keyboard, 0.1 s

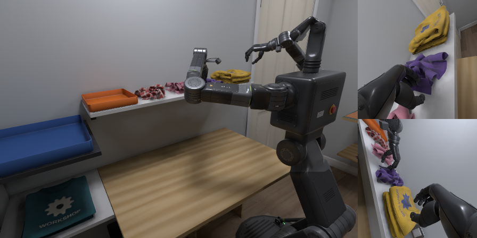R 457 122 1336, -30 82 49, -86 -45 23, 26, tips 15 26 124, 21 67 126, 4 67 125, -13 68 121, -28 70 109. L 141 235 1270, -11 98 18, -33 13 -94, 32, tips 15 -23 124, 21 -71 126, 4 -70 126, -12 -70 122, -28 -73 109. Base. Camera 1493, -2 35 94, 100 5 0

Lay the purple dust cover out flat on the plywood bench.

R> x1 L> f3 x1 index 0 1 -1
